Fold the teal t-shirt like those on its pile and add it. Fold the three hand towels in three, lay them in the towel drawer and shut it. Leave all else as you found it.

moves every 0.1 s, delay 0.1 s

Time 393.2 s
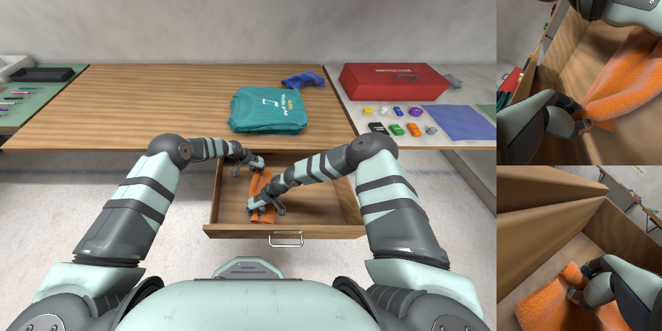C555 R510677310510597479401511500015t513529602i518555604m504558604r490560602e569572308 L510668357499599510400500495005t514466603i517448605m503449605r489453602e457573309 E500555

Rr500494500
R501501499t501505499i499493499m500496500
Rt502515495i499488496m500493498r500496500
Rt502520492i499485495m500492498
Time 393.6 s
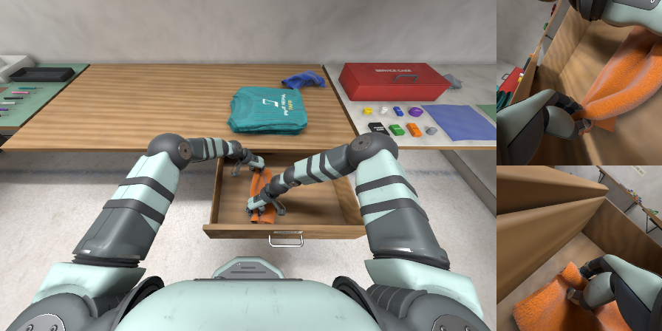C555 R510677310510597479401511500014t513528602i518554605m504554604r490552602e569572308 L510668357499599510400500495005t514466603i517448605m503449605r489453602e457573309 E500555

Rt503521491i499485494m500492497r500497500
Rt503521491i499485495r500497500
Rt503521491m500493498r500496499
Rt503522491i500485495m500492498
Ri501484494r500496499
Rt503523490m500491497r500496499
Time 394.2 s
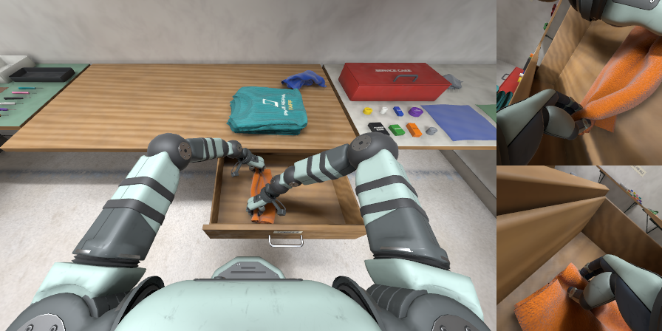C555 R510677310510597479401511500009t513530602i516551605m503551605r490550603e569572308 L510668357499599510400500495005t514466603i517448605m503449605r489453602e457573309 E500555

Ri500483494r500495499
Rt503524489m501491496
Rm501491496
R501499498i497483493m501490496r500495499 L500498499
R501493498t502525489 L500496499
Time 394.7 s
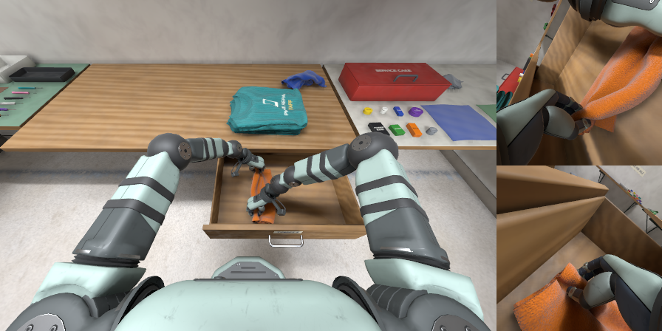C555 R510677310510597479401511500008t514529603i519550605m503550605r489548603e569572308 L510668357499599510400500495005t514466603i517448605m503449605r489453602e457573309 E500555

R501489498 L499495499
R501487499t503523490 L499495499
R500486499t502516495i502488496m500494498 L499495499
R500485499t502511497i502491498m500495499 L499494499
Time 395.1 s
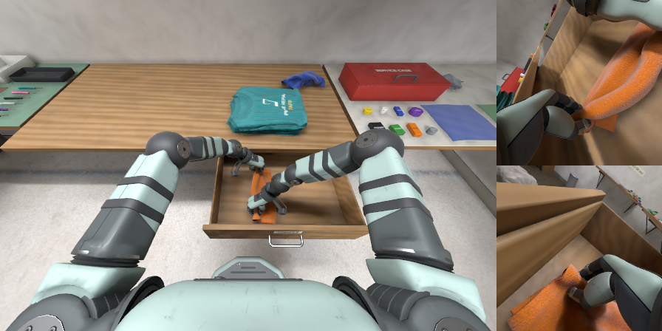C555 R510674310510597479401511500008t512529603i515549605m503549605r489546603e570568307 L510666357499599510400500495005t514466603i517448605m503449605r489453602e456572309 E500555

R500486499i501491497 L499494499
R500486499t501513496r501496499 L499495498
R497486499500500501500t501514496i499490497m500495498 L497493498
R493484498500500503500 L492489499500500502500
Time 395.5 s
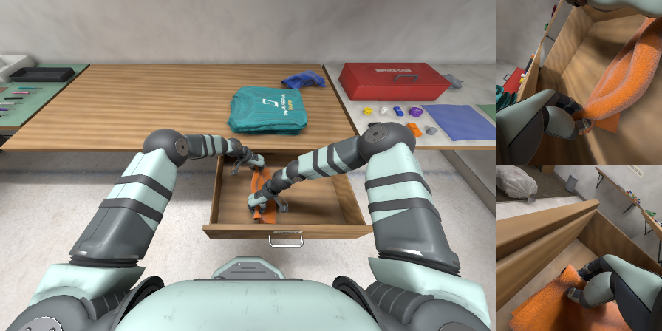C555 R510668310510597479401511500009t513527604i517549606m503549606r489545603e571563307 L510665357499599510400500495005t514466603i517448605m503449605r489453602e456570309 E500555

R490483498500500504500 L489485498500500503500
R488482498500500505500m501495498e506497498 L488484498500500503500
R488483498500500505500 L488484498500500504500
R489483498500500505500 L488485498500500504500
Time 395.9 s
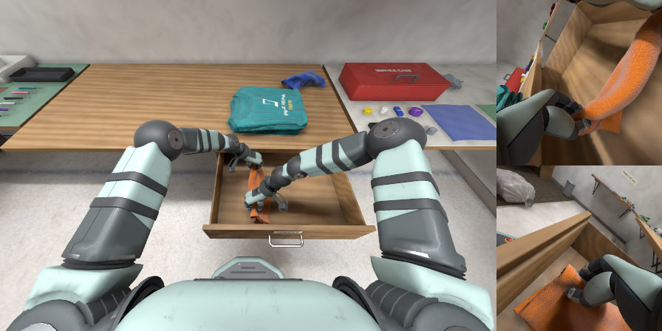C555 R506661309505598479400505500009t513527604i517549606m503549606r489544603e573560306 L506659357496599510400497495005t514466603i517448605m503449605r489453602e455563308 E500555

R489482498500500505500i500490496 L488485498500500504500
R488482498501500505500m500494497 L488485498500500503500
R488483498501500505500 L488484498500500503500
R488483497500500505500 L488484498499500503500
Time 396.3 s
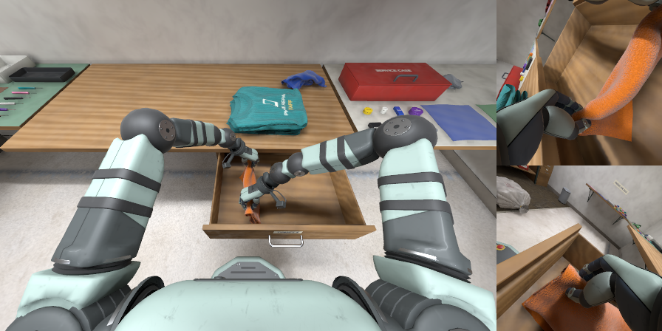C555 R501653309497598479400497500009t513527604i517549606m503549606r489544603e575557305 L500652356491599510401491495005t514466603i517448605m503449605r489453602e453554307 E500555

R488482498500500505500 L488484498499500504500
R489482498500500505500 L489485498500500504500
R489483498500500505500 L489484498500500504500
R489483498500500505500 L488484498500500503500
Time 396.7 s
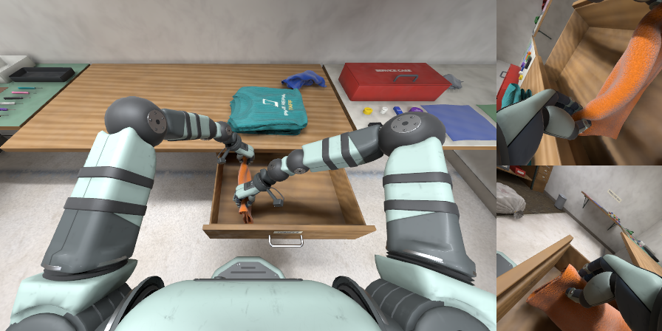C555 R495645308490597479400490500009t513527604i517549606m503549606r489544603e576555304 L495646356485598510401486495005t514467603i517448605m503449605r489453602e452547305 E500555

R491486498 L490487498500500503500
R495492498500500502500
L499498499i500517494
hold
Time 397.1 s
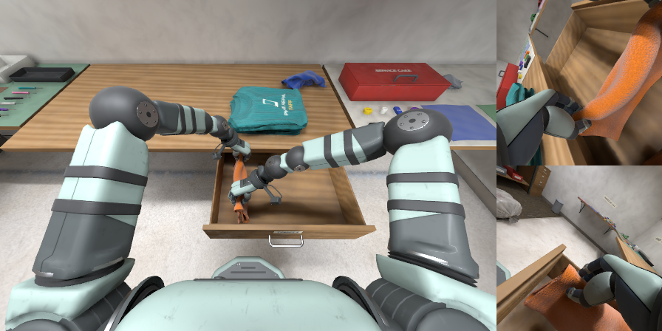C555 R492641308486597479401486500009t513528604i517549606m503549606r489544603e576554304 L492642356482598510402483495005t514467603i517448605m503449605r489453602e452544304 E500555

hold
Lt501475487i498517493m501509497r500502500
hold
hold
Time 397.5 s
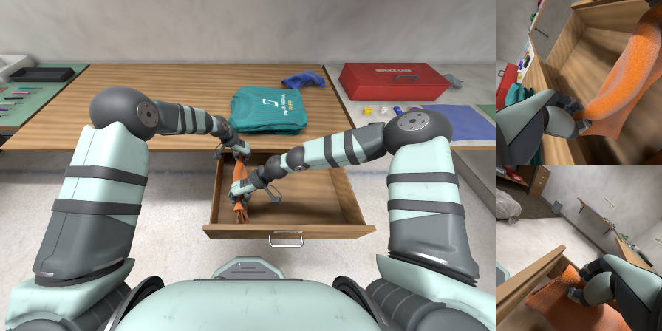C555 R492641308486597479401486500009t513528604i517549606m503549606r489544603e576554304 L492642356482598510402482495005t515467604i518449605m503449605r489453602e452544304 E500555

Lt502474487
hold
hold
hold
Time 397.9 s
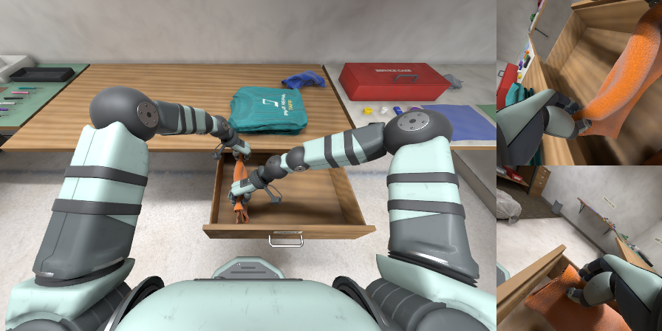C555 R492641308486597479401486500009t513528604i517549606m503549606r489544603e576554304 L492642356482598510402482495005t515467604i517449605m504450605r489454602e452544304 E500555

hold
hold
hold
hold
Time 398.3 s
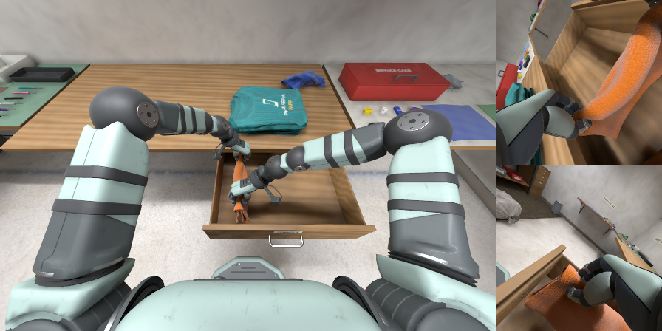C555 R492641308486597479401486500009t513528604i517549606m503549606r489544603e576554304 L492642356482598510402482495005t515467604i517449605m504450605r489454602e452544304 E500555

hold
hold
hold
hold
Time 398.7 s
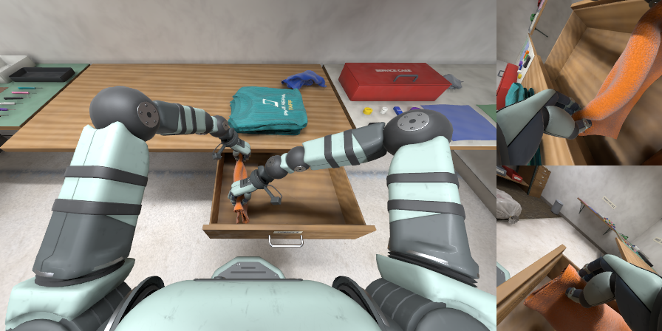C555 R492641308486597479401486500009t513528604i517549606m503549606r489544603e576554304 L492642356482598510402482495005t515467604i517449605m504450605r489454602e452544304 E500555

hold
hold
hold
hold
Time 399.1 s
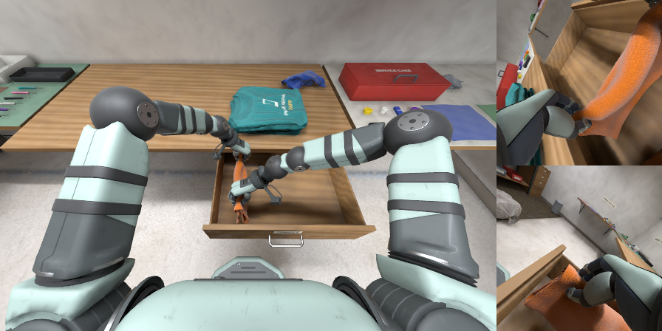C555 R492641308486597479401486500009t513528604i517549606m503549606r489544603e576554304 L492642356482598510402482495005t515467604i517449605m504450605r489454602e452544304 E500555

hold
R499501500499500504500 L499501499500500504500
R499503500499500509500 L499503499500500508500
R500504500498499511500 L500503499500500510500
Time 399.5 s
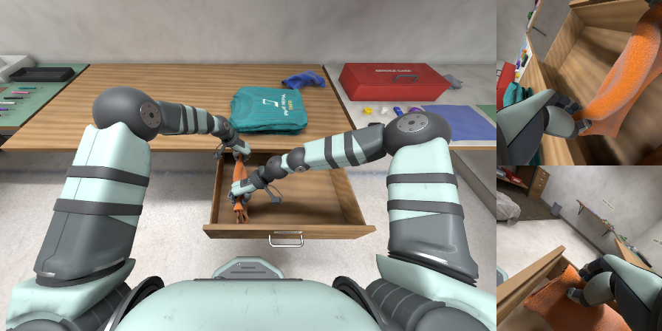C555 R492641308483596478402482500009t513528604i517549606m503549606r489544603e577555304 L492642356478597509402479495005t515467604i517449605m504450605r489454602e453544304 E500555

R500503500498499511500 L500503499500501510500
R500503500498499511500 L499503499500501510500r500501500
R499504500498500511500 L499504499500501510500i500517493
R499504499498500510500 L499504499500500510500t502473486
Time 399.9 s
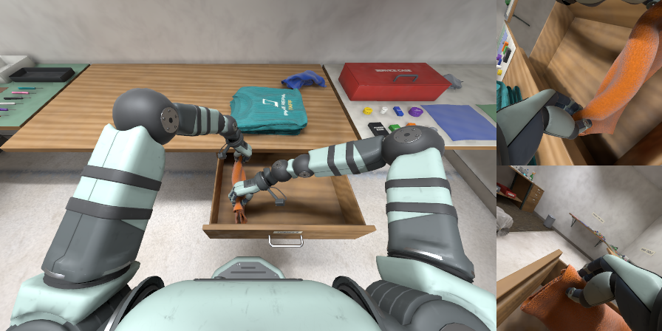C555 R491643308468591475406466499009t513528604i517549606m503549606r489544603e581563304 L491644356464593509407465496005t515468604i517449605m504450605r489454602e460544303 E500555

R499503500498499510500 L499503499500500509500
R499503500498499511500 L499503499499501509500
R498504500498499511500 L498504500499501510500
R499504500498499511500 L499504499500501510500
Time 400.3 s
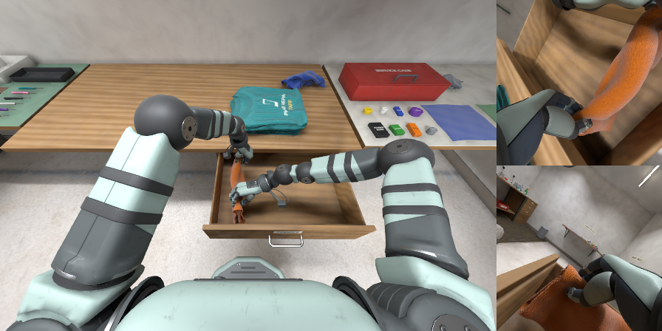C555 R491644308454584472412452500009t513528604i517549606m503549606r489544603e584572303 L490645356452587509412452498005t515468604i518450605m504451605r489455602e468546302 E500555

R499504499498500510500 L499504499500501510500m500508497r500501500
R501507499499500507500 L501507499500500507500e508514501
R502510499500500504500 L502510499500500504500e504515503
R503511499500500503500 L503511499500500502500e504515503
